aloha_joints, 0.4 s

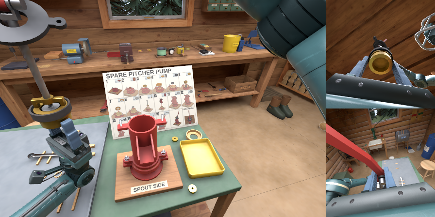R joints 119 9 -73 62 -38 63 -32, 435 150 561, -9 91 -41, 100 10 1, 21. L joints 30 31 -52 93 40 88 -3, 421 164 298, 0 -5 100, -67 -74 -4, 68. Torso joints 411. Base. Head -11 34. Camera 117 -17 507, 81 -16 -57, -20 -98 0
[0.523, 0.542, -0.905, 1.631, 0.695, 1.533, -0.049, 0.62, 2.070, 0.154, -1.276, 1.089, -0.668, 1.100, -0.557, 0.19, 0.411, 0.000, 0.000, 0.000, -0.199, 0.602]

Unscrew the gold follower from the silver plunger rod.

[0.523, 0.545, -0.907, 1.635, 0.696, 1.533, -0.045, 0.44, 2.069, 0.160, -1.271, 1.094, -0.662, 1.093, -0.553, 0.00, 0.411, 0.000, 0.000, 0.000, -0.198, 0.601]
